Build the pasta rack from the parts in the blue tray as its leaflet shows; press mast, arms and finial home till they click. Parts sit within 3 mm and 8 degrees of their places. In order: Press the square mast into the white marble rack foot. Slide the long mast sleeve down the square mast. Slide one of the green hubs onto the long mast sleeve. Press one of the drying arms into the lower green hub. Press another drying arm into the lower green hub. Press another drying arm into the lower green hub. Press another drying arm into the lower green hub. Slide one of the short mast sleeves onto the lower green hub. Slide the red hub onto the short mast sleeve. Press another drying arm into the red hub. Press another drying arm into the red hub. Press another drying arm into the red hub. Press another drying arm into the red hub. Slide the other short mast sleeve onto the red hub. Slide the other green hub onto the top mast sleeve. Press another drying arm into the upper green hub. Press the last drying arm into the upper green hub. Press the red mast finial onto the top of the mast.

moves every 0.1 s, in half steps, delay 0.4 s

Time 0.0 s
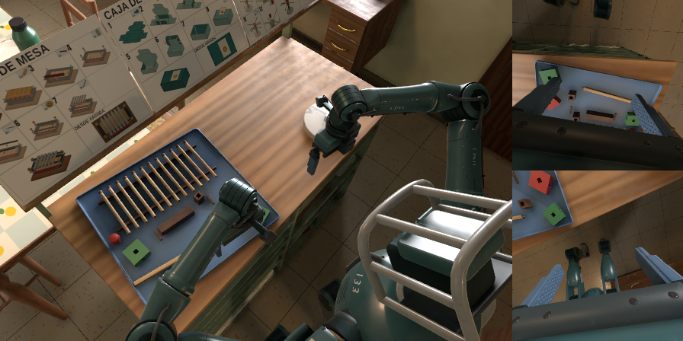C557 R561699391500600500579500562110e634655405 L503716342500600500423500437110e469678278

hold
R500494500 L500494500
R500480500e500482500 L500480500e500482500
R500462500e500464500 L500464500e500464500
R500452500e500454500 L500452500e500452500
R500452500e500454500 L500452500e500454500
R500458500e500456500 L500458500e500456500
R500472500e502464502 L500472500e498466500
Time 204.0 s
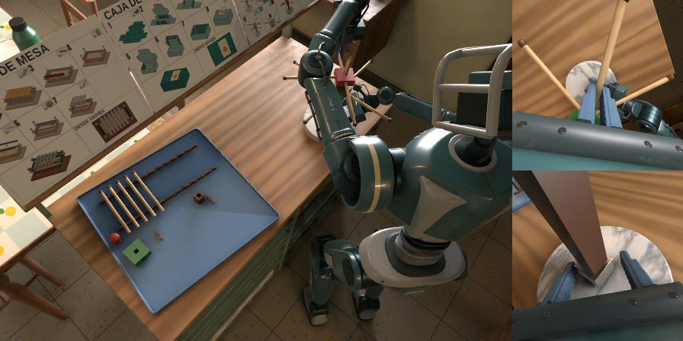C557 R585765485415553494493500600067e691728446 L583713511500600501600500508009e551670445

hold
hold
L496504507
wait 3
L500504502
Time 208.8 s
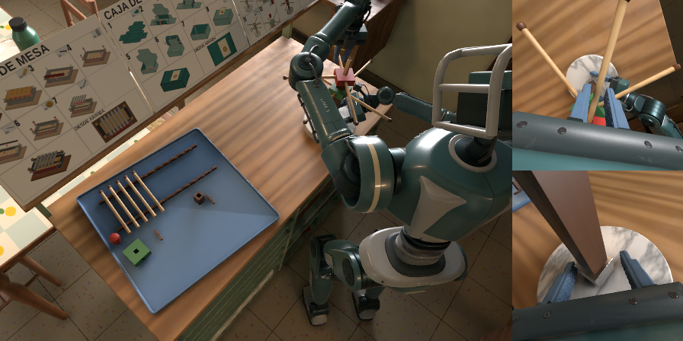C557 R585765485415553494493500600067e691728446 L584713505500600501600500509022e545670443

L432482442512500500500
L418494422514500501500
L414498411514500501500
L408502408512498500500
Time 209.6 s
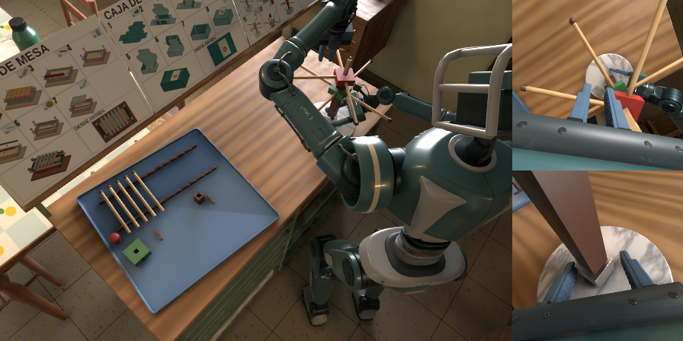C557 R585765485415553494493500600067e691728446 L566701491499599513600500508022e522667428

L403546415492494500500
L404550418490492498500
L404552420488492498500
L404550420488492498500
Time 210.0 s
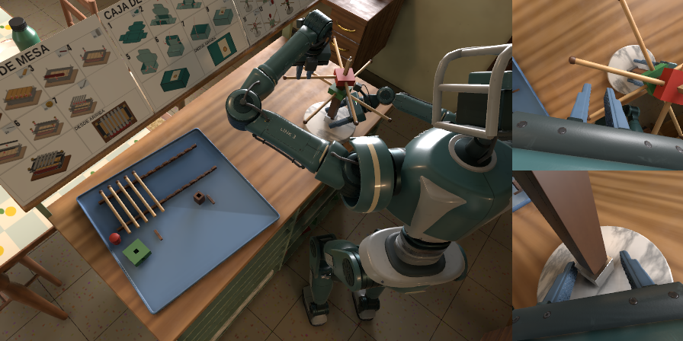C557 R585765485415553494493500600067e691728446 L549703473499598519599499510022e503672406

L404550420490494498500
L404550420490494498500
L403550422490492498500
L403550422490492498500e512508411
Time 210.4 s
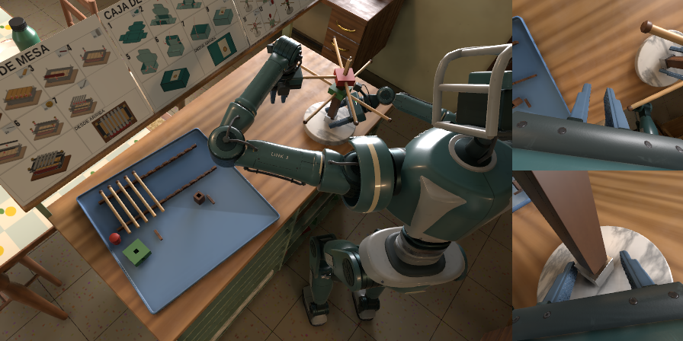C557 R585765485415553494493500600067e691728446 L527713453499599513599499516022e495678382

Re496506497 L406550420490494498500e518510420
L406550420490494498500e520508431
L405550422490492498500e522506441
L404550420490492498500
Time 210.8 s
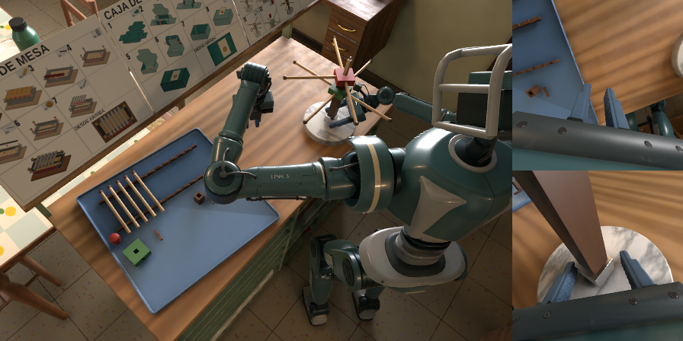C557 R585765485415553494493500600067e691728446 L508723435500600507598499520022e495681360

L403548422490490498500
L401548425492486498500
L398548429496478499500e509502484
L392544436500470502500e505506493
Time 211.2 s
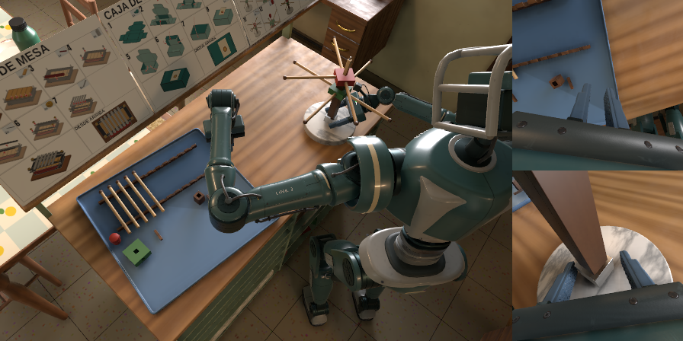C557 R585765485415553494493500600067e691728446 L489733417501600501597498525022e499682344

L389544443501462504500e499506504
L392544460503460505500e489504524
L398546482503464505500e483506546
L411544505503474505500
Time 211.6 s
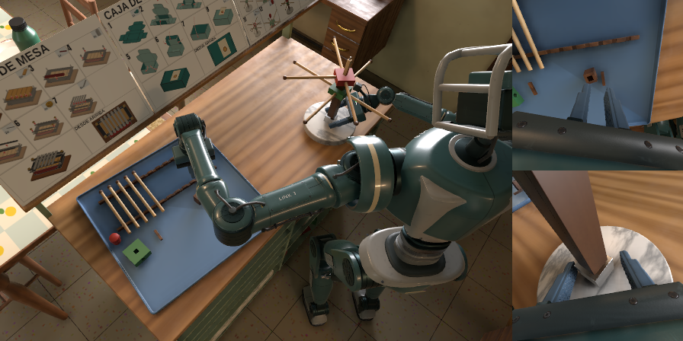C557 R585765485415553494493500600067e691728446 L471741402503600496594498533022e501682338

L426542522501484504500
L445536530499492504500
L461526531
L479514522
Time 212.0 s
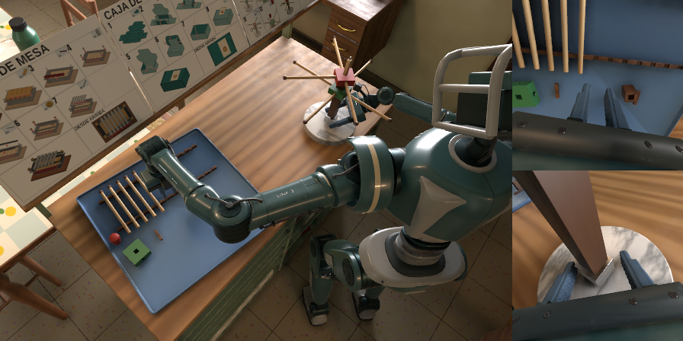C557 R585765485415553494493500600067e691728446 L447751390502600499581499558022e500683342

hold
hold
hold
hold
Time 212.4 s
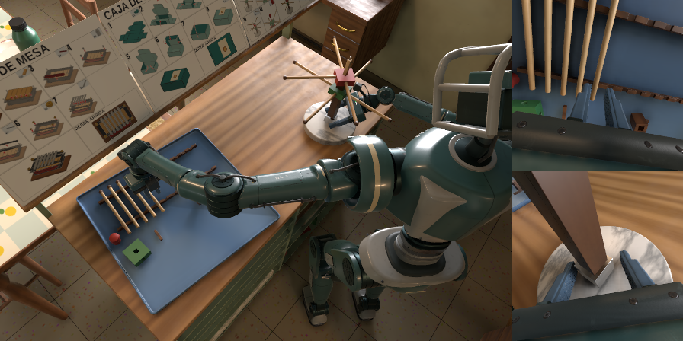C557 R584765485415553494493500600067e691728446 L435758394501600499576500565022e496683357

hold
L501502506
hold
hold
hold
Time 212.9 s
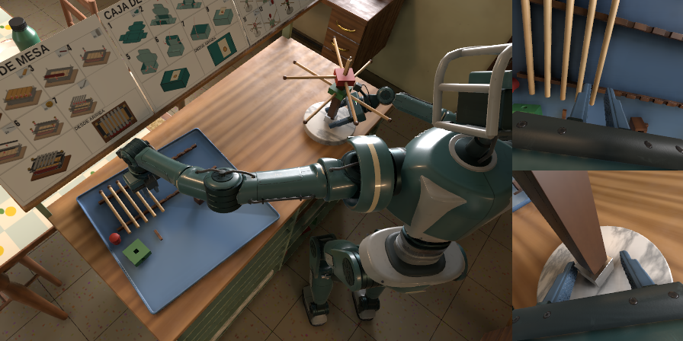C557 R585765485415553494493500600067e691728446 L434759395500600499576500564022e495683359

L492516509
L487532514500498500500
L484542517
L485546513
